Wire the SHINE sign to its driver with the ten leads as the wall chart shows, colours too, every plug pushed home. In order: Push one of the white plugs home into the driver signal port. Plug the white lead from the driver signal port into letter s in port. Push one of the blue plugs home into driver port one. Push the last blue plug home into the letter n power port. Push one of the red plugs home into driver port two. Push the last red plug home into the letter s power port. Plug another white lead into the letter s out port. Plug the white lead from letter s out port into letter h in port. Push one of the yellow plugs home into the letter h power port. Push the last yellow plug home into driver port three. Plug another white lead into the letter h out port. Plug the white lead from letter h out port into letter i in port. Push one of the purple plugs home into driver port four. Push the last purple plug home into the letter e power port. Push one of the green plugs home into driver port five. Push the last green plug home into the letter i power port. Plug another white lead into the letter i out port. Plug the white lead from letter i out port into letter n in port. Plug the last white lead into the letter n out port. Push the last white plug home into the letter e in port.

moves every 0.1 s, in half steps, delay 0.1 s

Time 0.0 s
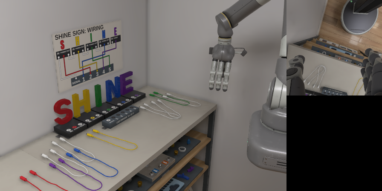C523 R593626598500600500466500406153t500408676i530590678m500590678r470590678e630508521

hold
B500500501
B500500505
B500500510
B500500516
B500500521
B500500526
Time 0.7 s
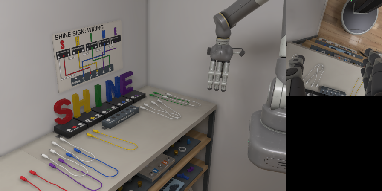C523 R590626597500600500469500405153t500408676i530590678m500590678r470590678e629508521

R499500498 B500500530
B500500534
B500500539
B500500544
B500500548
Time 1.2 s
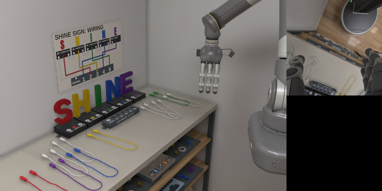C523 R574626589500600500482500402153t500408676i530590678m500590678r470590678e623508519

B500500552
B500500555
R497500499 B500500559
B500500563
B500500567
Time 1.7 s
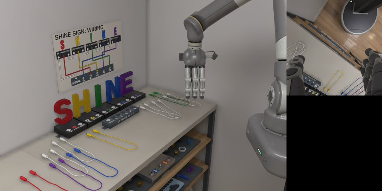C523 R551626574500600500503500400153t500408676i530590678m500590678r470590678e614508516

B500500569
B500500572
B500500575
B500500577
B500500579
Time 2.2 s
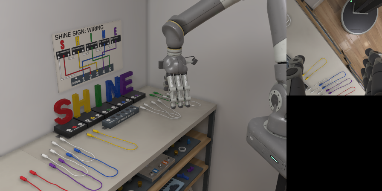C523 R528626547500600500531500405153t500408676i530590678m500590678r470590678e604508509

B500500581
B500500582
B500500583
B500500584
B500500585
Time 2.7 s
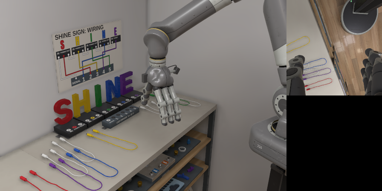C523 R512626511500600500559500419153t500408676i530590678m500590678r470590678e596508498

B500500586
B500500586
B500500585
B500500584
B500500583
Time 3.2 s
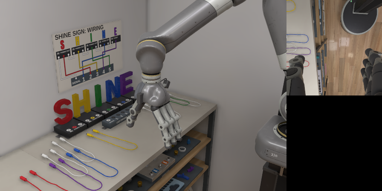C523 R508626470500600500582500443153t500408676i530590678m500590678r470590678e592508484

B500500582
B500500581
B500500579
B500500576
B500500574
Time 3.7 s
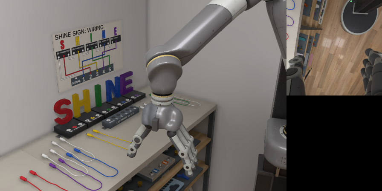C523 R517626431500600500596500470153t500408676i530590678m500590678r470590678e592508471

B500500572
B500500569
B500500565
B500500561
B500500558
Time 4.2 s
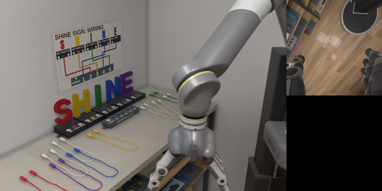C523 R533626402500600500600500497153t500408676i530590678m500590678r470590678e596508460

B500500555
B500500552
B500500547
B500500542
R499500502 B500500538
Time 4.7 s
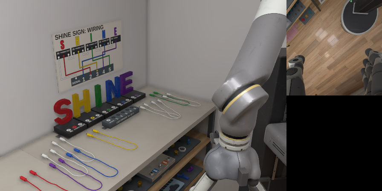C523 R551626383500600500599500517153t500408676i530590678m500590678r470590678e600508453

B500500534
B500500529
B500500523
B500500519
B500500514
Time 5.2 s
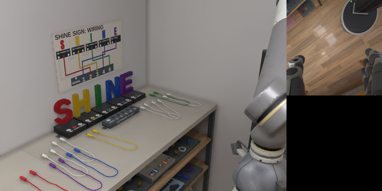C523 R562626374500600500596500528153t500408676i530590678m500590678r470590678e603508450

B500500509
R498500500
B495500499
B484500493
R500498504 B470500488
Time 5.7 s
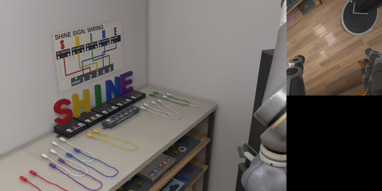C523 R563627374500600500595500530153t500408676i530590678m500590678r470590678e602508452

B459501483
B450501479
R498500502 B443501477
B439501476
B438502475
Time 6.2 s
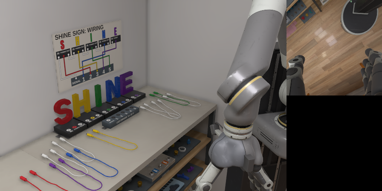C523 R549627405500600500597500523153t500408676i530590678m500590678r470590678e593508482

B441501476
B447501480
B455501482
R501500498 B465501486
B477500492
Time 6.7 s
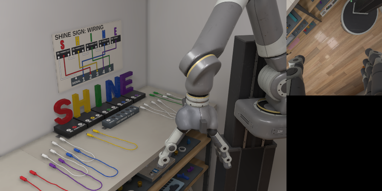C523 R535626441500600500599500514153t500408676i530590678m500590678r470590678e586508512

B490500497
B498500497
B501500493
B501500487
B500500481
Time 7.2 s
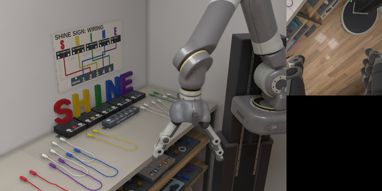C523 R533626446500600500599500513153t500408676i530590678m500590678r470590678e585508515

B500500476
B500500472
R498500501 B500500467
B500500461
B500500457
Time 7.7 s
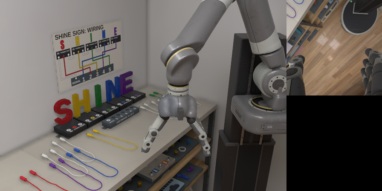C523 R523626457500600500600500502153t500408676i530590678m500590678r470590678e582508520

B500500452
B500500448
B500500444
B500500440
B500500436
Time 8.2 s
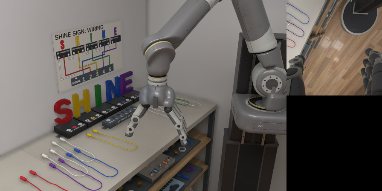C523 R509626478500600500598500482153t500408676i530590678m500590678r470590678e579508528

R501500502 B500500433
B500500430
B500500426
B500500424
B500500422
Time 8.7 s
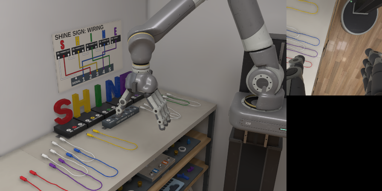C523 R497626510500600500590500456153t500408676i530590678m500590678r470590678e578508540

B500500420
B500500418
R499500502 B500500417
B500500416
B500500415
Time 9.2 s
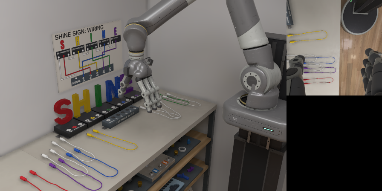C523 R495626546500600500574500433153t500408676i530590678m500590678r470590678e580508550

B500500416
B500500415
B500500415
B500500417
B500500418
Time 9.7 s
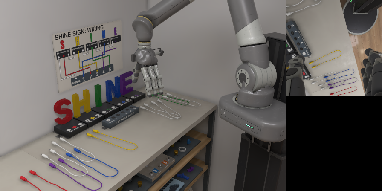C523 R505626590500600500546500411153t500408676i530590678m500590678r470590678e588508565

B500500419
B500500421
B500500423
B500500426
B500500429
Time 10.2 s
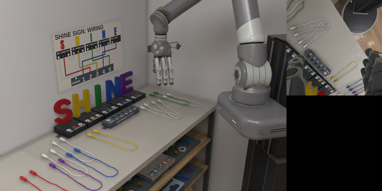C523 R527626622500600500517500401153t500408676i530590678m500590678r470590678e598508574

B500500432
B500500434
R499498498 B500500438
B500500443
R499500498 B500500447
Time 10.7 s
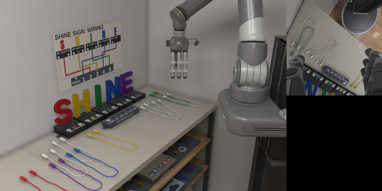C523 R551626643500600500491500400153t500408676i530590678m500590678r470590678e607508578

B500500451
B500500455
B500500460
B500500465
B500500470
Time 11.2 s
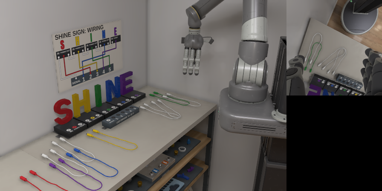C523 R570626654500600500474500403153t500408676i530590678m500590678r470590678e614508580

B500500475
B500500480
R499500498 B500500486
R497500500 B500500491
hold
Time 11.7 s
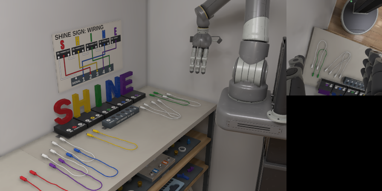C523 R579626657500600500466500406153t500408676i530590678m500590678r470590678e617508580

hold
hold
Ri500502499r500502499
Ri500510495r500510495
Ri500520490r500520490
Ri500523487r500523487
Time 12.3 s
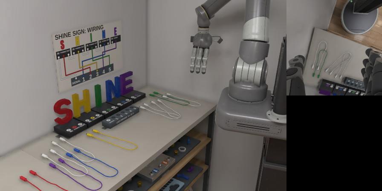C523 R580626658500600500466500406153t500408676i530595676m500590678r470595676e617508580

Ri500524484r500524484
hold
Ri500510492r500510492
hold
hold
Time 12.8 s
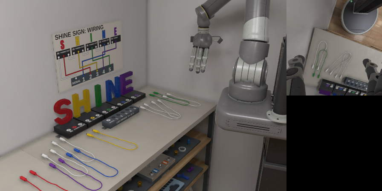C523 R580626658500600500466500406153t500407676i530623658m500590678r470623658e617508580

R493504501501508499500t500508500i500501499m500493500r500501499
R484508504502518496500t500512500m500488500
R484510504502528493500t500511500m500489500
R487508504503538492500t500509499m500490499
R487506501505542493500t500508499m500490499
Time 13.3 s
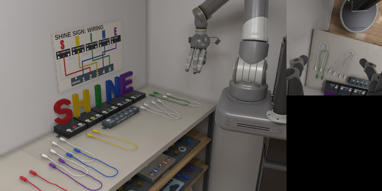C523 R577628658504600501451503413136t500419676i530624657m500578679r470624657e614509583

R487506501505542493500t500507500m500489500
R486506502505542493500t500507500m500488500
R487506504505542493500t500507500m500488500
R487506504506542495500t500507500m500488500
R486508502506542495500t500508499m500488500
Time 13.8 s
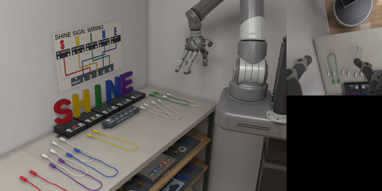C523 R574630659511599502420510440108t500429676i530624657m500561678r470624657e608510585

R486508502506542495500t500508499m500488500
R486508502506542495500t500509499m500488495
R486508502507542496500t500509500m500488490
R487508504507542496500t500510500m500487483
R486508502507542496500t500510501m500488487e490508512
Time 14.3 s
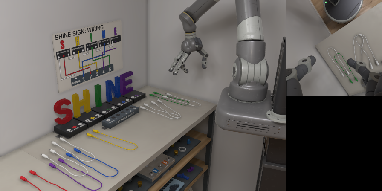C523 R570632660517599503404517478077t500441676i530624657m500541671r470624657e603511588

R484508504509542498500t500510499m500489492
R487508504507542499500t500512492m500490497
R486508502508542500500t500512488m500494499
R484510504508542500500t500512484m500495500
R484510504507542502500t500512488m500495500
